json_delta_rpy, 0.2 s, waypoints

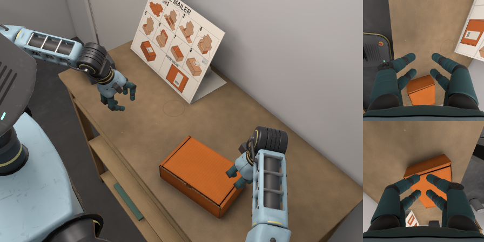R 527 -150 148, 0 21 -98, -100 10 3, 11, tips 18 -14 131, 19 13 131, -19 13 131, -19 -13 131. L 412 285 171, 31 2 -95, 94 12 31, 30, tips 19 23 131, 19 -23 131, -19 -23 131, -19 22 131. Base. Camera 83 -454 1018, 39 50 -77, 79 -61 0

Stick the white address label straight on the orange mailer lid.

{"right": {"position": {"x": 2.4, "y": 5.4, "z": 11.9}, "rotation": {"roll": -4.2, "pitch": -7.5, "yaw": 15.5}, "grip": 0.11, "thumb": {"thumb_x": 0.0, "thumb_y": -0.3, "thumb_z": -0.2}, "index": {"index_x": 0.0, "index_y": 1.0, "index_z": 0.3}, "middle": {"middle_x": 0.0, "middle_y": 1.0, "middle_z": 0.0}, "ring": {"ring_x": 0.0, "ring_y": -1.0, "ring_z": 0.3}}, "left": {"position": {"x": 4.5, "y": 72.3, "z": 0.6}, "rotation": {"roll": 0.9, "pitch": -3.7, "yaw": -4.0}, "thumb": {"thumb_x": 0.0, "thumb_y": -0.5, "thumb_z": -0.2}, "index": {"index_x": 0.0, "index_y": 0.4, "index_z": -0.1}, "middle": {"middle_x": 0.0, "middle_y": 0.5, "middle_z": -0.1}, "ring": {"ring_x": 0.0, "ring_y": 0.4, "ring_z": 0.1}}}
